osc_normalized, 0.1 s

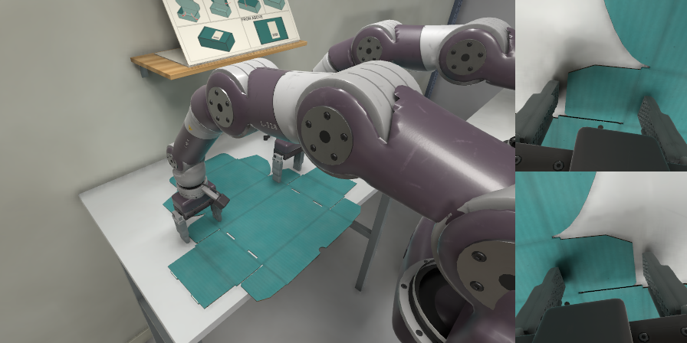R 587 -163 919, 2 5 -100, 0 -100 -5, 88. L 587 169 916, 2 -4 -100, 0 -100 4, 90. Base. Camera 93 433 1466, 59 -56 -58, -69 -72 -2

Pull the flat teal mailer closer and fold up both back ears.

[-0.007, 0.000, -0.006, 0.000, 0.000, 0.000, -0.87, -0.004, -0.001, -0.010, 0.000, 0.000, 0.000, -0.91, 0.000, 0.000, 0.000]
